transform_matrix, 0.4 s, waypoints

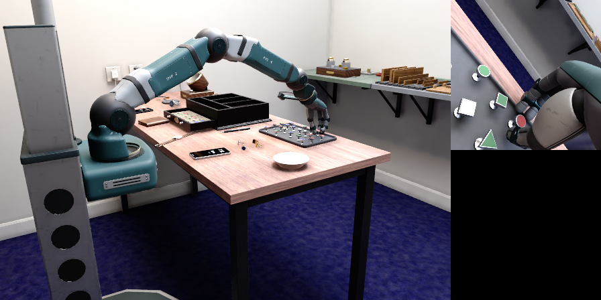R 809 114 27, 7 -8 -99, 97 25 5, 20, tips 15 29 124, 21 65 125, 4 65 126. Base. Camera -80 -1011 419, 39 87 -31, 91 -42 -3
matrix: -0.245 0.967 0.069 0.809 0.965 0.250 -0.078 0.114 -0.092 0.047 -0.995 0.027; gripper: 0.020; thumb: 0.015 0.029 0.124; index: 0.021 0.065 0.125; middle: 0.004 0.065 0.126
base: 0.000 0.000 0.000

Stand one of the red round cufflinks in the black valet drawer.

matrix: -0.245 0.967 0.066 0.809 0.966 0.249 -0.069 0.114 -0.083 0.047 -0.995 0.027; gripper: 0.005; thumb: 0.015 0.034 0.124; index: 0.021 0.057 0.126; middle: 0.004 0.054 0.126
